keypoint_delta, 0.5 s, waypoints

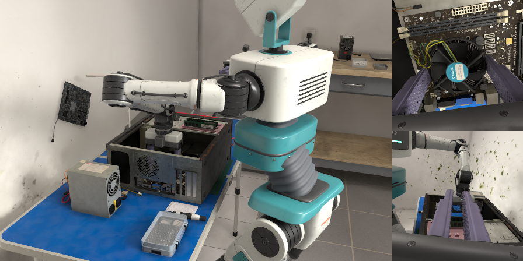R 124 385 1601, -50 0 -87, -87 0 50, 16. L -111 689 1278, 0 100 0, 94 0 -33, 91. Base. Camera 739, 0 38 93, 100 -1 0

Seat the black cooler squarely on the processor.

R500500500 L491484504479500506519500492 B500500500
